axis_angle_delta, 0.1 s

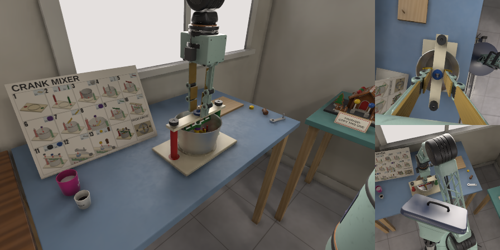R 570 290 174, 0 0 -100, -95 -32 0, 45. Base. Camera -10 607 488, 78 -37 -51, -41 -91 3

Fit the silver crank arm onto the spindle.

position: -0.1 -0.2 1.9
base: 0.0 0.0 0.0
